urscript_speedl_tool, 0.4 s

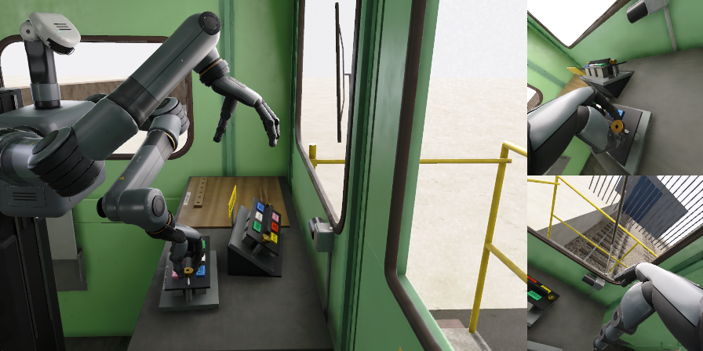R -37 226 947, 0 100 0, 100 0 -6, 96, tips 17 -13 122, 29 106 123, 6 107 125, -18 107 121. L -172 536 927, -2 100 3, -52 2 -86, 10, tips 16 -28 123, 25 -63 124, 6 -45 64, -14 -43 56. Base. Camera 639, 0 31 95, 100 -1 0

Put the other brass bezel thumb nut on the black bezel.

speedl(in_tool([0.000, 0.000, 0.000, 0.00, 0.00, 0.00]), a=5) # right
rq_move(0) # right
set_thumb([0.000, 0.000, 0.000]) # right
set_index([0.000, 0.000, 0.000]) # right
set_middle([0.000, 0.000, 0.000]) # right
set_ring([0.000, 0.000, 0.000]) # right
speedl(in_tool([0.001, 0.001, 0.020, 0.00, 0.00, 0.00]), a=5) # left
rq_move(255) # left
set_thumb([0.000, 0.000, 0.000]) # left
set_index([0.000, 0.000, 0.000]) # left
set_middle([0.000, 0.000, 0.000]) # left
set_ring([0.000, 0.000, 0.000]) # left
set_base([0.000, 0.000, 0.000])
